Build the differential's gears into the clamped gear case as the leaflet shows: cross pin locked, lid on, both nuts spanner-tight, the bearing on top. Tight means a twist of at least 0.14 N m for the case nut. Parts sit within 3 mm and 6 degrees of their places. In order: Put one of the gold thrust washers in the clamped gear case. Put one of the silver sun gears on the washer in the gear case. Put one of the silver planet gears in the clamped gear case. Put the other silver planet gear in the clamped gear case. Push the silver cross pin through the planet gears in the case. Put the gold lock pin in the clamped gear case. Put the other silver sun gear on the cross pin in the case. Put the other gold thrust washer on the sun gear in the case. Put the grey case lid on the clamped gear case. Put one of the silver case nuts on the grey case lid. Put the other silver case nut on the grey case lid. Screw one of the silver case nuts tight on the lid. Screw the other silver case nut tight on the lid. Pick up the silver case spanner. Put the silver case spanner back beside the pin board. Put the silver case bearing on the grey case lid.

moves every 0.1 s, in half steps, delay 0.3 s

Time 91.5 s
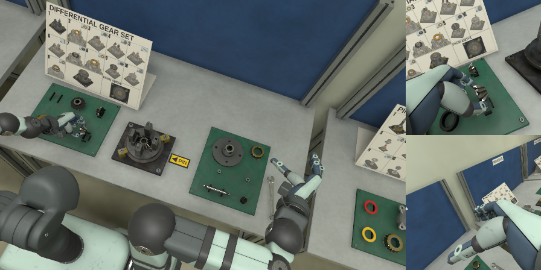C564 R572666317483535592598500518080t513490603i518589604m503590605r489590602e495653273 L422777382549586487476499403020t511483604i512438605m505462553r492464547e339703332

hold
L501498497
hold
hold
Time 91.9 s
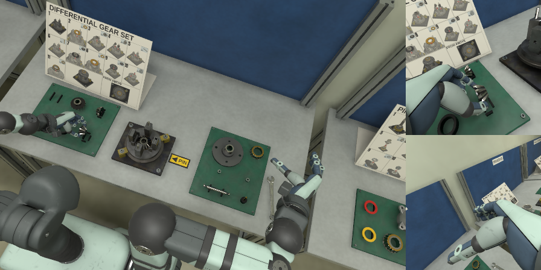C564 R572666317483535592598500518080t513490603i518589604m503590605r489590602e495653273 L422778382550585484470500405020t511483604i512438605m505462553r492464547e338705331

hold
hold
L501498497
L503498497
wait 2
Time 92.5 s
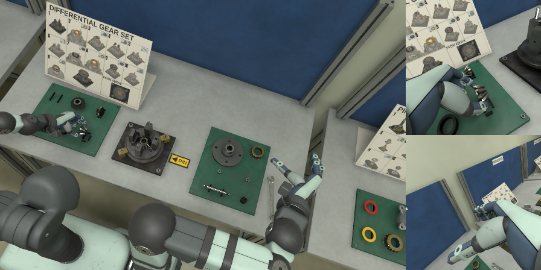C564 R572666317483535592598500518080t513490603i518589604m503590605r489590602e495653273 L422778382550585484470500405020t511483604i512438605m505462553r492464547e338705331

L501498497
hold
L499504498
L499514498
L499522498
L501520497
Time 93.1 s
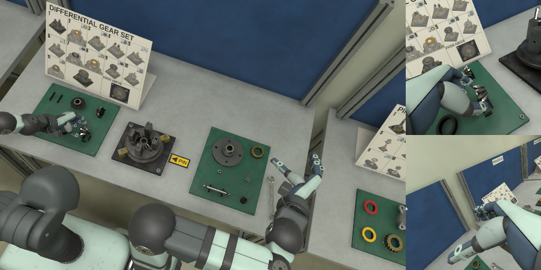C564 R572666317483535592598500518080t513490603i518589604m503590605r489590602e495653273 L422778382550585484470500405020t511483604i512438605m505462553r492464547e338705332

L501516497498500501500
L499512498
L499512498
L499510498
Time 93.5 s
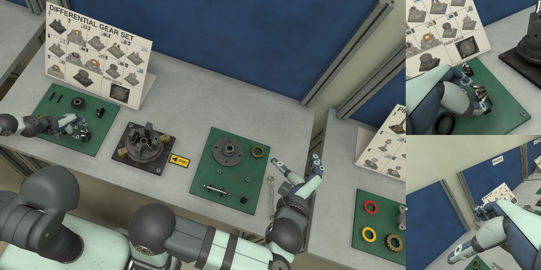C564 R572666318483535592598500518080t513490603i518589604m503590605r489590602e495653273 L422783382550585484470500405020t511483604i512438605m505462553r492464547e339706334

L501508497
L499512498
L499514498500500500500
L497518499
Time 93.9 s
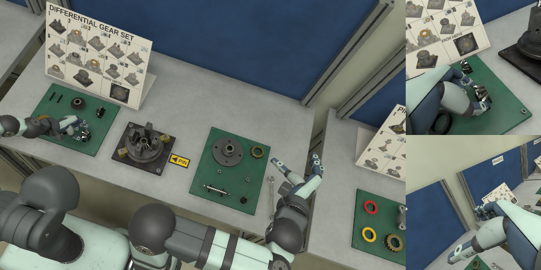C564 R572666317483535592598500518080t513490603i518589604m503590605r489590602e495653273 L422785382550585484470500405020t512483604i512438605m505462553r492464547e340707335

L495518497
Lt498479495i504520495
L499500498t502482495i503516496
Lt502492498i501506499
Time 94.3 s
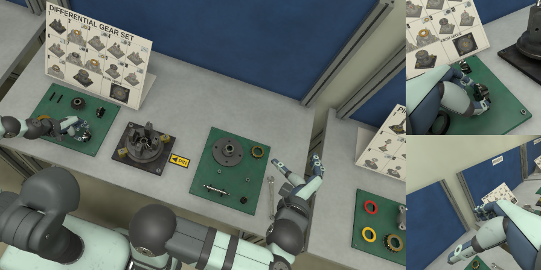C564 R573666317483535592598500518080t513490603i518589604m503590605r489590602e495653273 L423787382550585484469500405019t513483604i512440605m505462553r492464547e340708336

Lt500511504i497488505m500501509r500502508
Lt500508504i498492504
Lt500504503i499496503m500500508
Lt500498501i500503501
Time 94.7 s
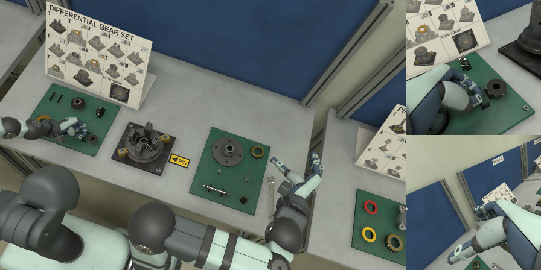C564 R572666317483535592598500518080t513490603i518589604m503590605r489590602e495653273 L422788382550585484470500405000t513466601i515455602m505463554r492465549e340708336

Lt500495500i500505500
Lt500495500i500506500
Lt500495500i501506499
Lt500495500i501505499
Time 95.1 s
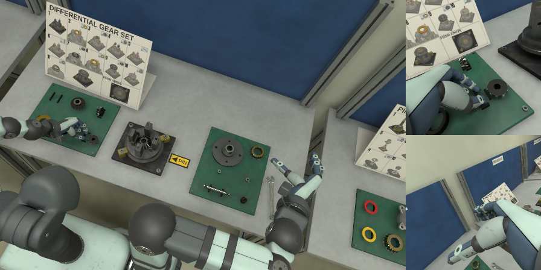C564 R572666318483535592598500518080t513490603i518589604m503590605r489590602e495653273 L422788382550585484470500405000t513470605i513451606m505463562r492466555e340708336

Lt500496499i501506498e492514496
Lt502485493i503517493m500500498r500500499e487526492
L499496498t502485493m500500497r500500498e486522490
L501478497501502504500t501496498i501505498m500500498e493504492
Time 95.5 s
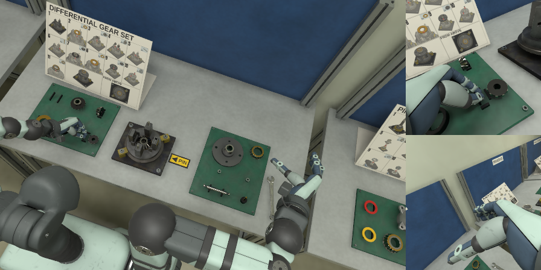C564 R572666317483535592598500518080t513490603i518589604m503590605r489590602e495652273 L422788382550585484469500405000t513466605i514456605m505463562r492466555e340709336

L504462494505504509500t500515501i499484501m500500501r500500501e497484492
L508466493510508518500t501526500i499474501m500500502
L513478494515512527500i499476500
L515486493516514530500i499483500m500500501
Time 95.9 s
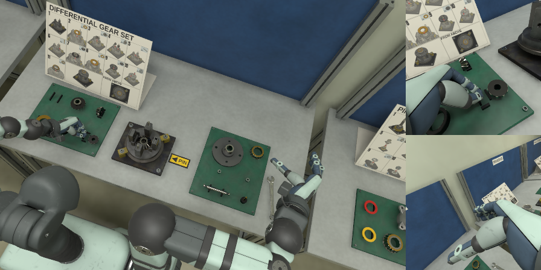C564 R572666318483535592598500518080t513490603i518589604m503590605r489590602e495653273 L422785382548586484469500405000t512466604i514458605m505463560r492466553e338711333

L515488493517514532500t500506500i499493499
L514492491517514532500
L514494491517514532500
L514494491516514530500
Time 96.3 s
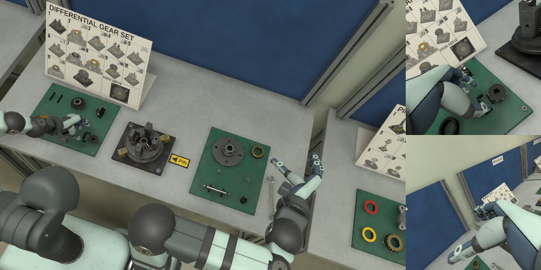C564 R572666317483535592598500518080t513490603i518589604m503590605r489590602e495653273 L424781381530595490461503408030t513490604i513432606m505463562r492466555e346699338

L512494492516514530500
L512496492517512532500
L514496491517512532500
L514498491517510532500
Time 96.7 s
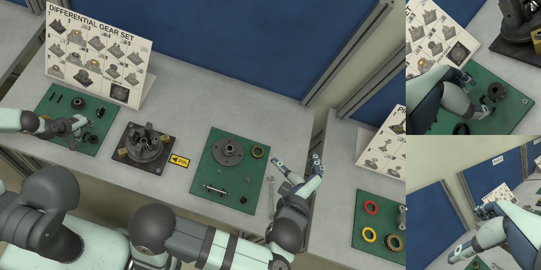C564 R573666317483535592598500518080t513490603i518589604m503590605r489590602e495653273 L426780380507600500451503413032t513491605i512430605m505463562r492466555e359688344

L512500492520508534500
L512502492521508533500
L512504492521506531500
L510506492521502531500
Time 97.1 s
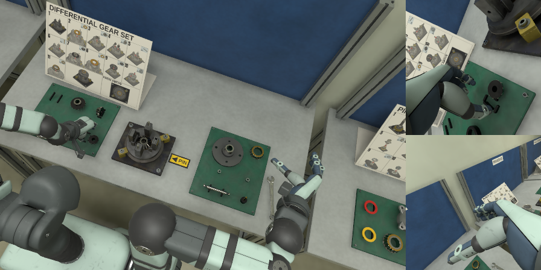C564 R573666317483535592598500518080t513490603i518589604m503590605r489590602e495653273 L428780379480597515443501418032t513491605i512430605m505463562r492466555e381679347

L508506493523500530500e644510490
L508508493523500532500
L508510493523500532500
L509512495523500530500e619552477
